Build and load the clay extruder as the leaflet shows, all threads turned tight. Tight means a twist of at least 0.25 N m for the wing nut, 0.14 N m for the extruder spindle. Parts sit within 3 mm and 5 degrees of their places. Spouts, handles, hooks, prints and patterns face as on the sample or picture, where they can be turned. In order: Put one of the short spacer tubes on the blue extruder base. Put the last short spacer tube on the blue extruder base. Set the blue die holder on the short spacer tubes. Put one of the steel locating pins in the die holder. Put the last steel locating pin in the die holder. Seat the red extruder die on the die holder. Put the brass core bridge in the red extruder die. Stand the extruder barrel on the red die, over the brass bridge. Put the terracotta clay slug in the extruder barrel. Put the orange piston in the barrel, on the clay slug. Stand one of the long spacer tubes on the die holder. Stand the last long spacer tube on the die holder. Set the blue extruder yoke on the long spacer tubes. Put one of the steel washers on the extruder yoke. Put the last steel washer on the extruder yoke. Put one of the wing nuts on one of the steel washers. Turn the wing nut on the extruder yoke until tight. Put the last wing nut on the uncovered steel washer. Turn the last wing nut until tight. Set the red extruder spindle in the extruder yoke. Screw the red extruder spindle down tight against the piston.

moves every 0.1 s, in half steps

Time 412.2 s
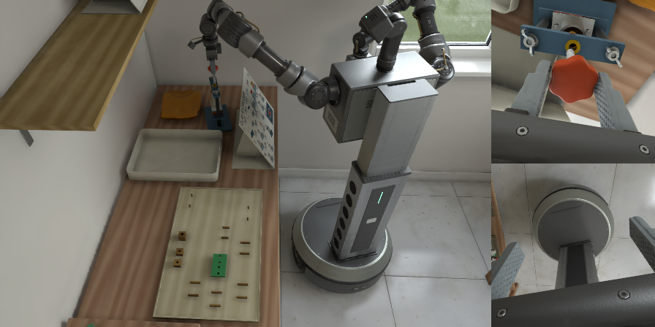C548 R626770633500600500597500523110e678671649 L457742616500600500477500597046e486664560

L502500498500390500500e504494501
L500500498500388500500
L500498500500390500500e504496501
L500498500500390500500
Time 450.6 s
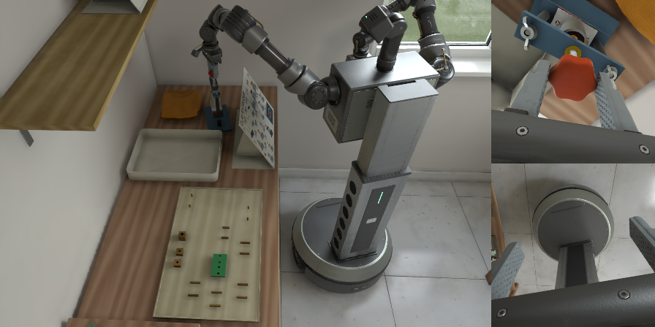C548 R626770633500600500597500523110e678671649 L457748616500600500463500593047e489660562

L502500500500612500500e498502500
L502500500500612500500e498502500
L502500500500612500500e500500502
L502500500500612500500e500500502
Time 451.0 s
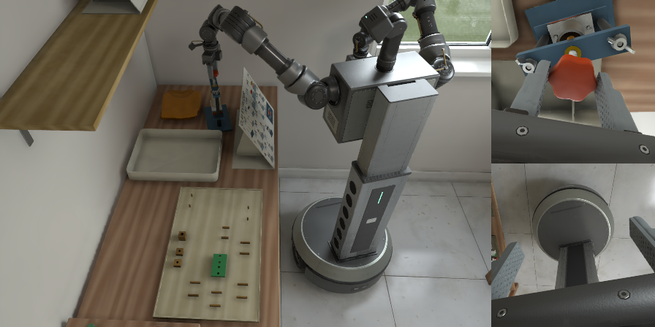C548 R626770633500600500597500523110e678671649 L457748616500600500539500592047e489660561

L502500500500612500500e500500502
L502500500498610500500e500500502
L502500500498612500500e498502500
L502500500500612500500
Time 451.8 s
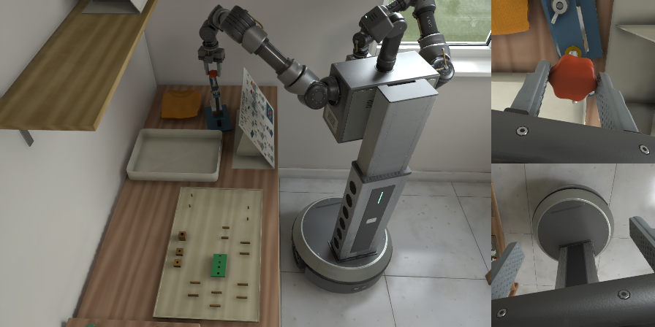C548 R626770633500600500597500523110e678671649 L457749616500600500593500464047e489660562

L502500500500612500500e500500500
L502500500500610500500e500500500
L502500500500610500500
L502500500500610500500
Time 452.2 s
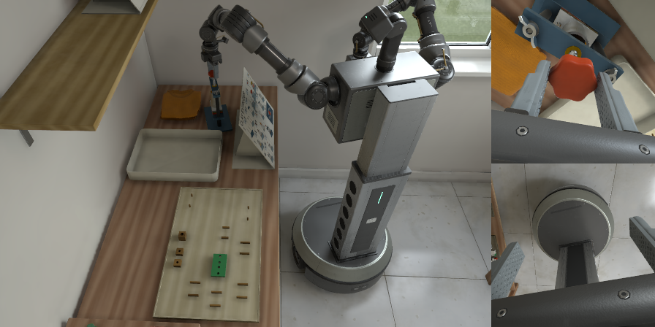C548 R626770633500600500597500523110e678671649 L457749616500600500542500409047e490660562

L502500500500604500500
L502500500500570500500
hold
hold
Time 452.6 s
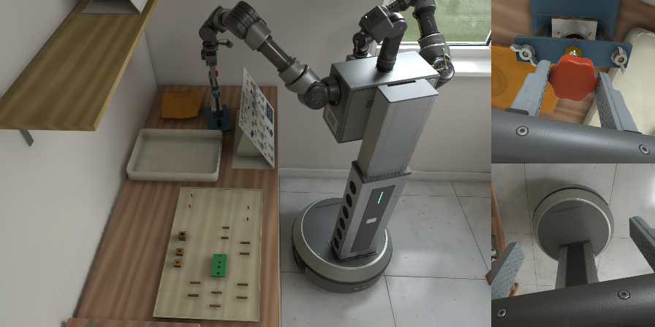C548 R626770633500600500597500523110e678671649 L457749616500600500503500400047e492657563

L502500500500500500500
hold
hold
L502500500500498500516
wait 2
L502500500500500500500
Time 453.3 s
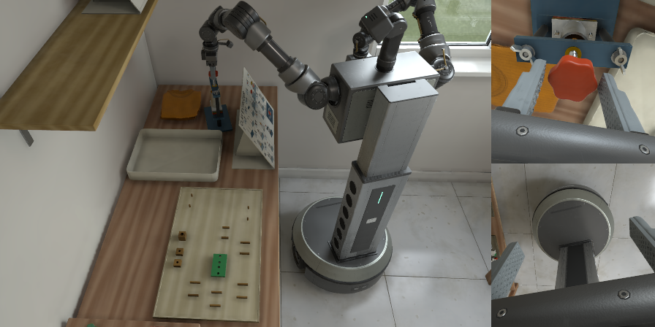C548 R626770633500600500597500523110e678671649 L457749616500600500503500400062e493657563

hold
hold
L500500500500476500500
L500500500500434500500e483516492
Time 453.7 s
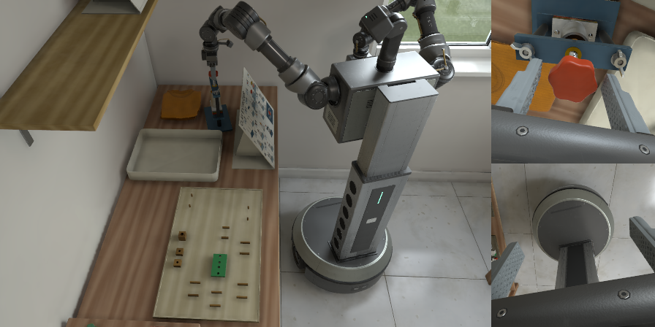C548 R626770633500600500597500523110e678671649 L457749616500600500514500401063e492657563

L500500500500402500500
L500500498500390500500
L498500500500386500500
L500500500500386500500
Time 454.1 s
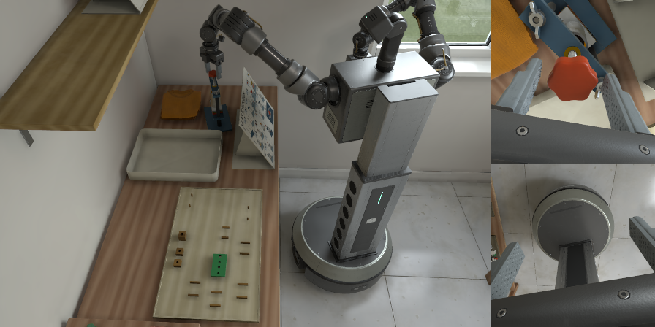C548 R626770633500600500597500523110e678671649 L457749616500600500579500438063e488661561

L500500500500388500500
L500500500500388500500
L500498500500386500500
L500500500500386500500e479524491
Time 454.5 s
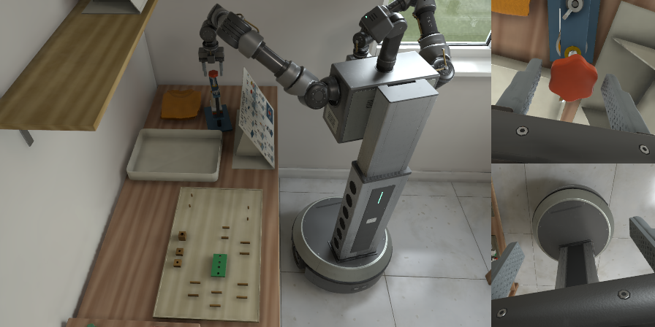C548 R626770633500600500597500523110e678671649 L457749616500600500599500511063e485665560

L502500500500388500500
L500500498500388500500e493510495
L500500500500388500500
L502498500500386500500e502498500
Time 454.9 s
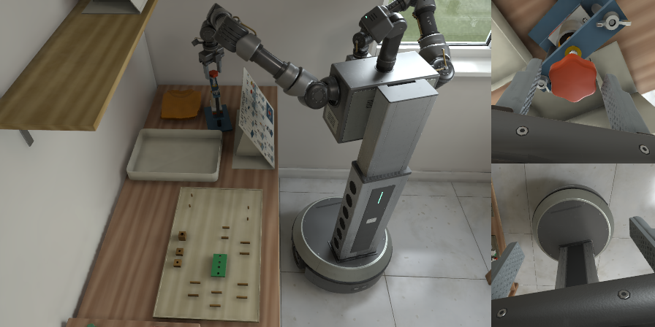C548 R626770633500600500597500523110e678671649 L457749616500600500563500578063e483668560

L502498500500388500500
L500500500500388500500e502496500
L500502498500388500500e502496500
L500500500500386500500
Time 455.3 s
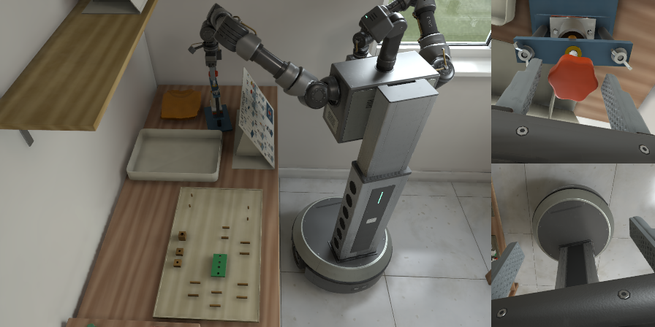C548 R626770633500600500597500523110e678670649 L457749616500600500490500600063e483667560

L502498500500386500500e500500500
L500500500500384500500e502498502
L500498500500386500500
L500500500500386500500e500500500
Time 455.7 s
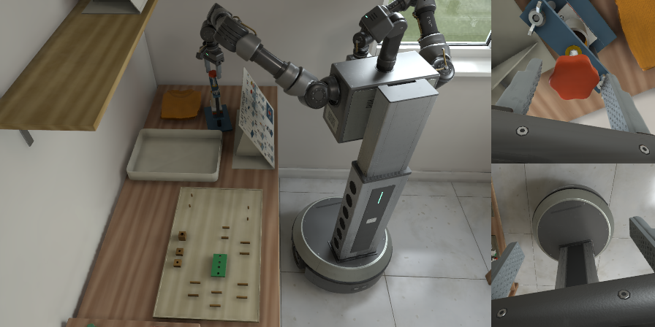C548 R626770633500600500597500523110e678671649 L457749616500600500423500563063e483668559

L500500500500388500500
L500500500500386500500e504496502
L500500498500386500500
L502498500500388500500e502498500
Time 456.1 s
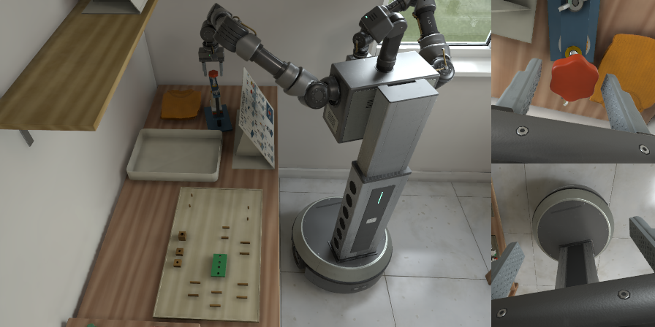C548 R626770633500600500597500523110e678671649 L457749616500600500400500490063e483668559

L502500500500386500500e502498500
L500500500500388500500e502496500
L500500498500410500500
L500500500500450500500
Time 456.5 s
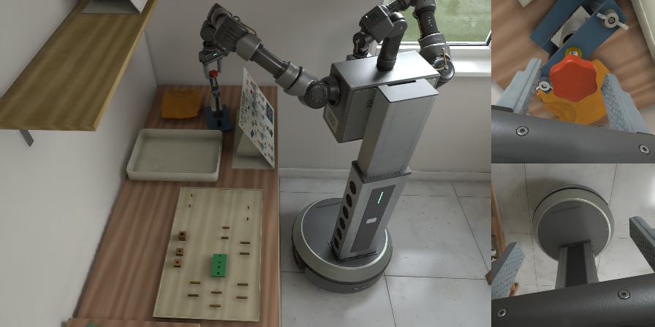C548 R626770633500600500597500523110e678670649 L457749616500600500429500430063e483668560

L500500500
hold
hold
L502498500500502500497
L500498500500502500496
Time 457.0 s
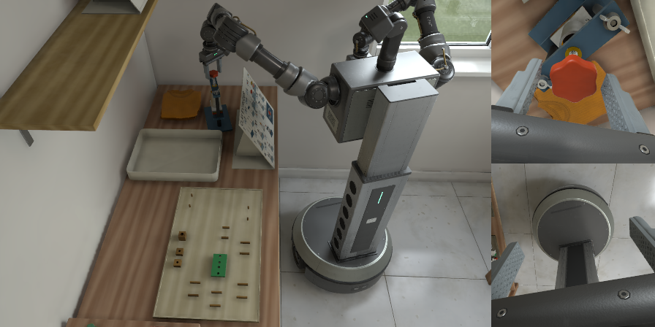C548 R626770633500600500597500523110e678670649 L457749616500600500430500428060e482668560

L500500500
L500500500500500500497
hold
L500500500500500500497
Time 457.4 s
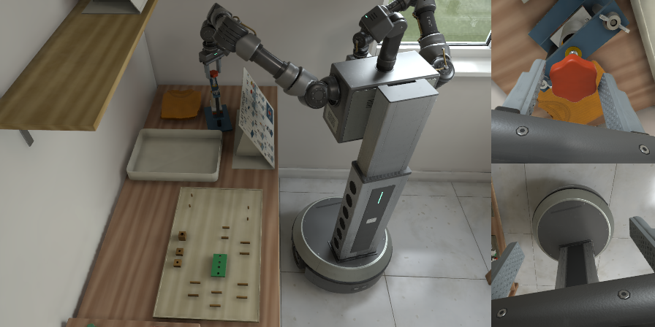C548 R626770633500600500597500523110e678670649 L457749616500600500430500428053e482668560

hold
L500500500500500500497
hold
L502500500500500500497
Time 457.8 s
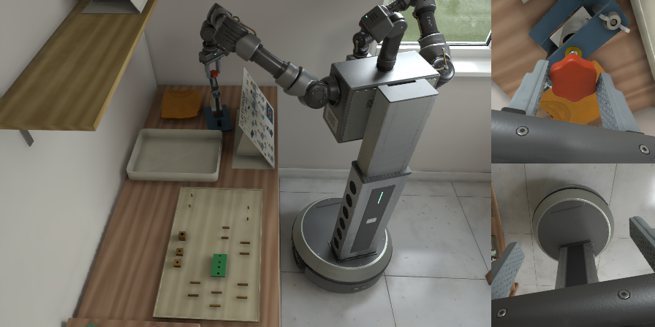C548 R626770633500600500597500523110e678670649 L457749616500600500430500428050e482668560

hold
L502500500500500500497
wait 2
L502500500500506500500
L502500500500542500500
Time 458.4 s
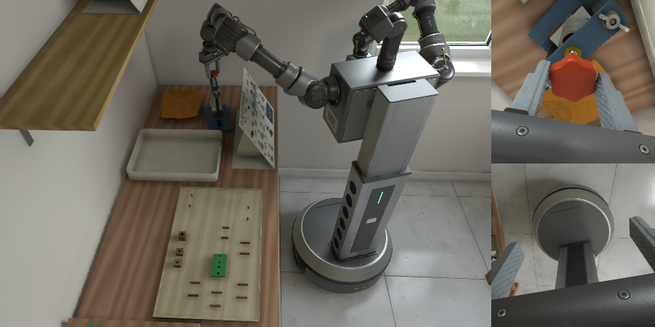C548 R626770633500600500597500523110e678670649 L457749616500600500428499431047e483668560

L502500500500580500500
L502500500500604500500
L502500500500608500500
L502500500500610500500
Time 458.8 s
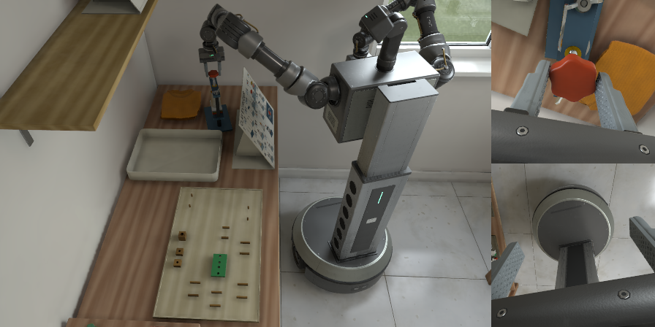C548 R626770633500600500597500523110e678670649 L457749616500600500400500494047e485665560

L502500500500608500500
L502500500498608500500
L502500500498610500500
L502500500500610500500e513488506
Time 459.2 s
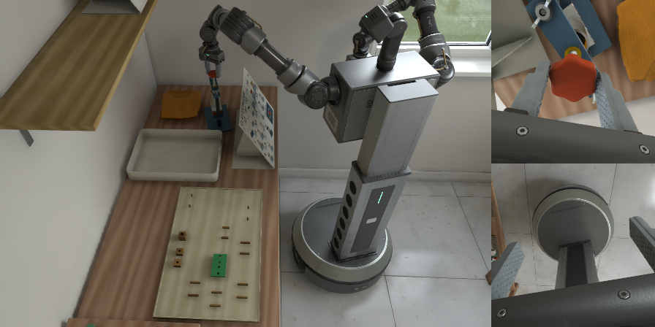C548 R626770633500600500597500523110e678670649 L457749616500600500423500564047e488661561

L502500500500610500500e508494501
L502500500500608500500e502500500
L502500500500610500500e498500500
L502500500500608500500e500500502
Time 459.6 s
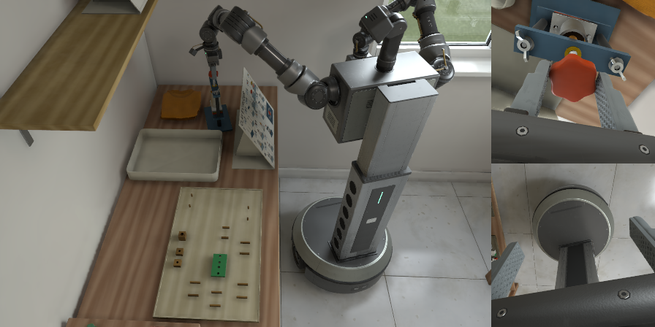C548 R626770633500600500597500523110e678671649 L457749616500600500478500598047e489661561

L502500500500608500500e500498502
L502500500500608500500e502498502
L502500500500610500500e500500500
L502500500500608500500e502500502
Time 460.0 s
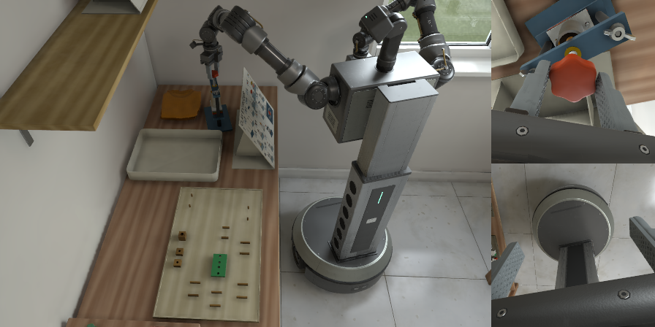C548 R626770633500600500597500523110e678671649 L457749616500600500558500581047e489660562

L502500500500608500500e500502502
L502500500500608500500e498502502
L502500500500610500500e500500502
L502500500500610500500e498502500
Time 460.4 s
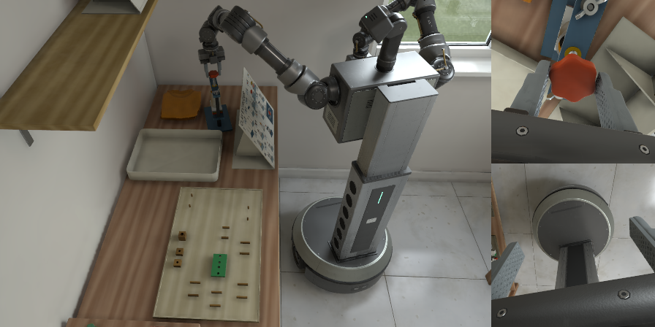C548 R626770633500600500597500523110e678670649 L457749616500600500598500519047e489660562

L502500500500608500500e500500500
L502500500500608500500e498500500
L502500500500602500500e500500500
L502500500500568500500
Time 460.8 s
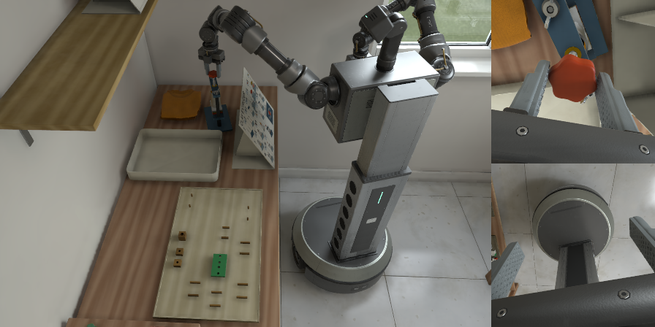C548 R626770633500600500597500523110e678670649 L457749616500600500587500451048e489660562

L502498500500530500508
hold
hold
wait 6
L504496499
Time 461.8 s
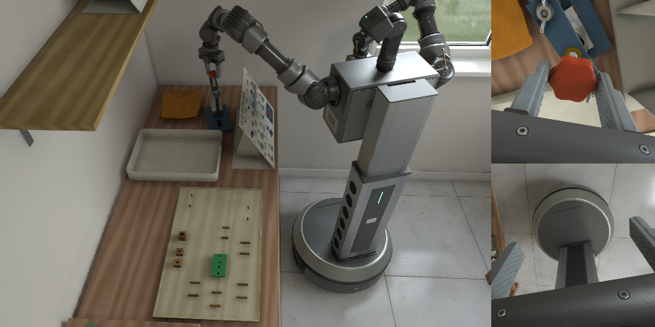C548 R626770633500600500597500523110e678671649 L457749616500600500584500446047e489660562

hold
hold
hold
L504496499500540500500e496504499
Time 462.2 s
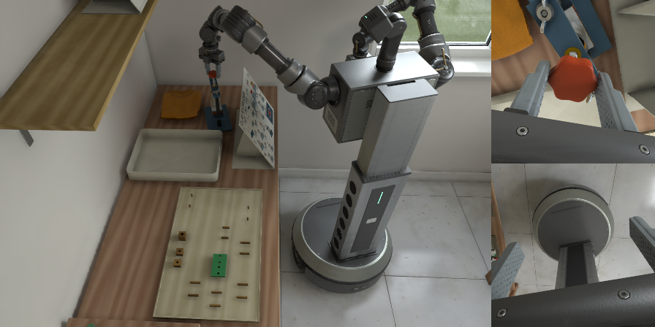C548 R626770633500600500597500523110e678671649 L457749616500600500584500446047e489660562

L502498498500578500500
L502498498500600500500e508492503
L504498499500602500500
L504498501500604500500
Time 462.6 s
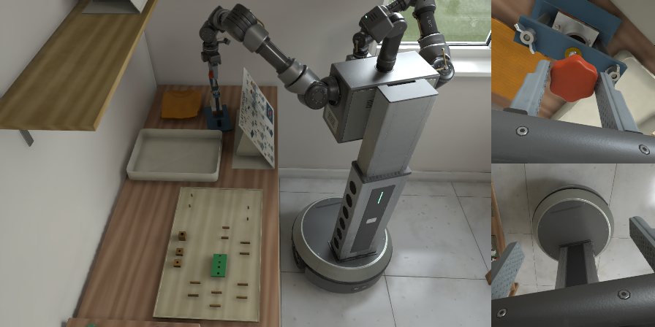C548 R626770633500600500597500523110e678671649 L457749616500600500532500405048e490659562

L502500498498598500500
L502500498500564500500
L500500500500528500500
hold
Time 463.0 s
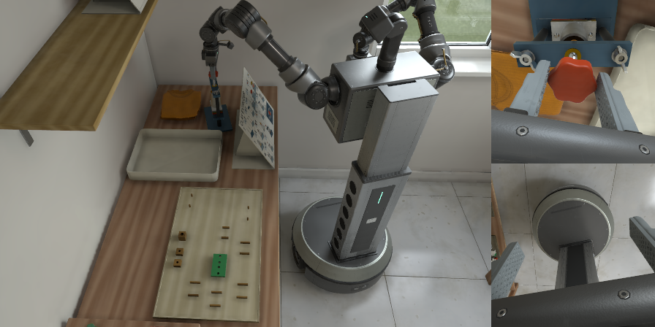C548 R626770633500600500597500523110e678671649 L457749616500600500495500400047e493657564

hold
hold
L498500500500500502516
hold
L500500500500500500500
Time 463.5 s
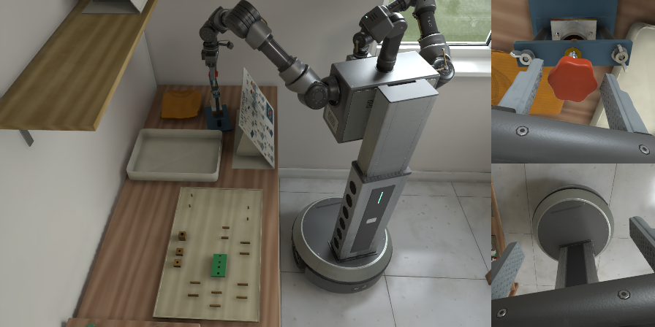C548 R626770633500600500597500523110e678671649 L457749616500600500495500400063e493657564

hold
L502500500500478500500
L500500500500440500500
L500500500500408500500e479518489
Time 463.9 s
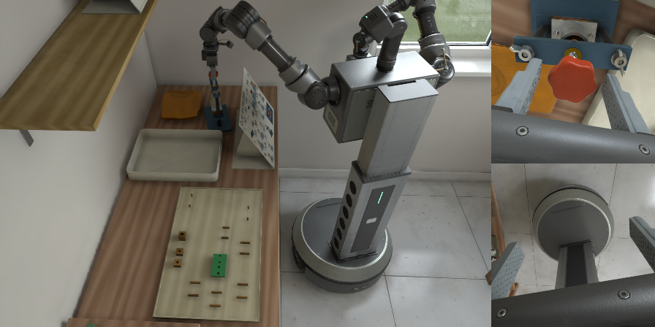C548 R626770633500600500597500523110e678671649 L457749616500600500513500401063e492657563

L500500500500398500500
L500500500500396500500
L500498500500398500500
L502498500500396500500
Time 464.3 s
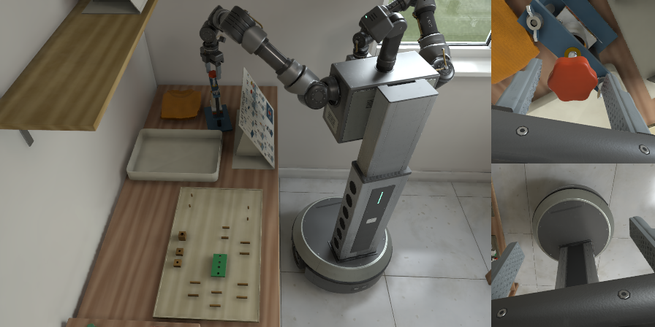C548 R626770633500600500597500523110e678671649 L457749616500600500568500426063e488661562

L502498500500394500500
L500500500500418500500
L500500500500456500500
hold
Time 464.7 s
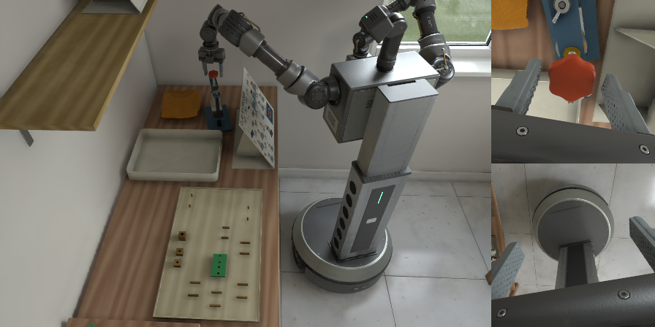C548 R626770633500600500597500523110e678671649 L457749616500600500598500482063e486663561

hold
hold
L500500498500500500493
hold
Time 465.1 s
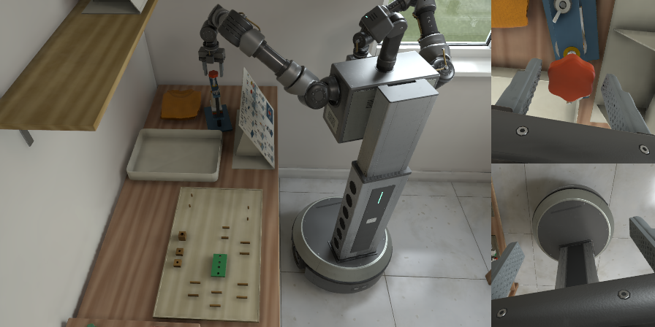C548 R626770633500600500597500523110e678671649 L457749616500600500598500482062e486663561

L500500500
L500500500500500500493
hold
L502498500500500500493
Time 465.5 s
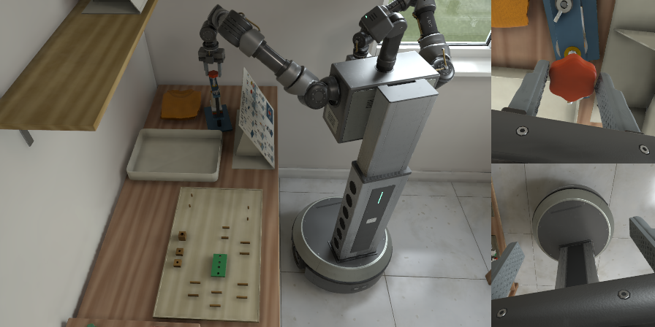C548 R626770633500600500597500523110e678671649 L457749616500600500598500483049e486664561

L502498500
hold
L504498501500514500500
L504498501500538500493e500498498
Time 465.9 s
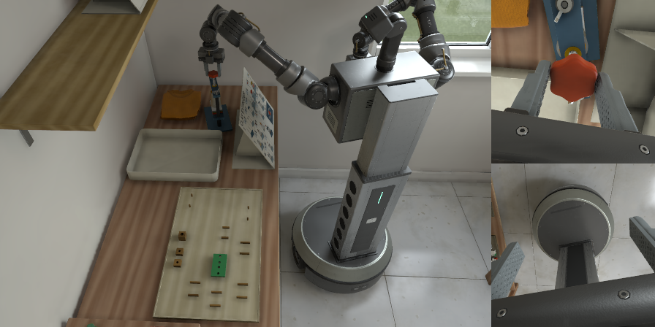C548 R626770633500600500597500523110e678671649 L457749616500600500598500480047e486663561

L504498501500544500504
L504498501500532500500
L504498501500516500500
hold
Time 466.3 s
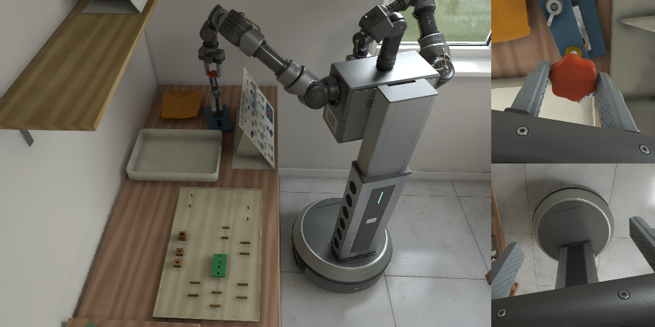C548 R626770633500600500597500523110e678670649 L457749616499600500593500463046e486663561

hold
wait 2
L504500501500504498516
hold
hold
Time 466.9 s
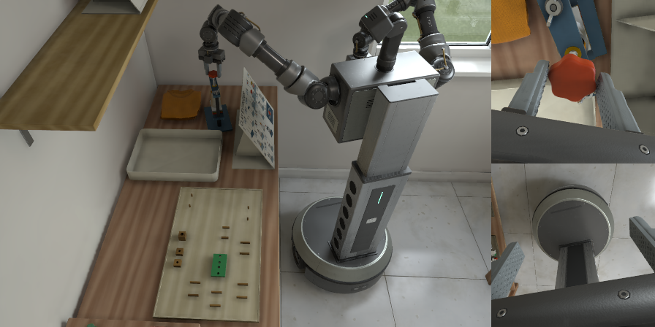C548 R626770633500600500597500523110e678670649 L457749616500600500593500462056e486663561

hold
L500500500500502500500
hold
hold
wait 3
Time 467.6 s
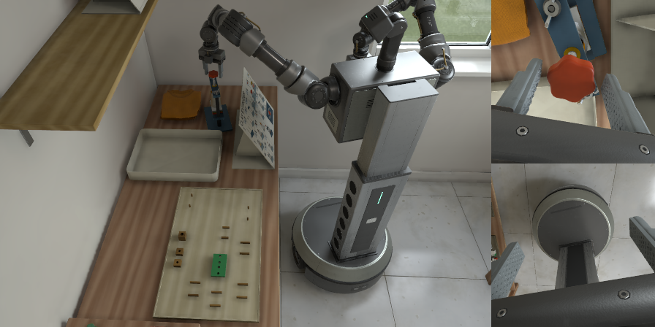C548 R626770633500600500597500523110e678670649 L457749616500600500592500461062e486663561

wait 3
L500484500
L500466498
L507444495
L518438488
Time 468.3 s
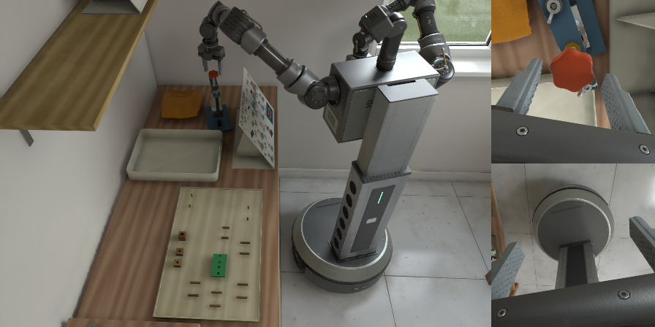C548 R626770633500600500597500523110e678670649 L457745616500600500592500461062e489660560

L544456467
L569480448
L583496434
L581500436
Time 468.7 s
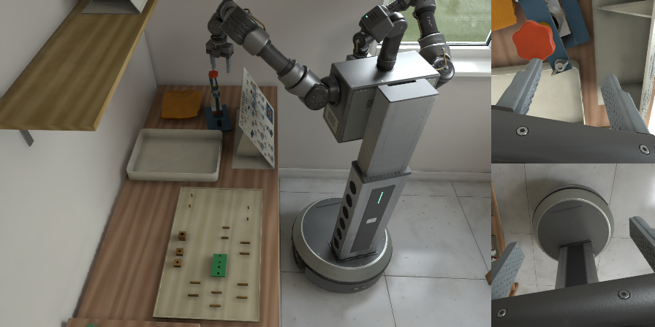C548 R626770633500600500597500523110e678671649 L467738609499600500592500461062e490655548

L565502448
L547502466
L524500485
L509500495
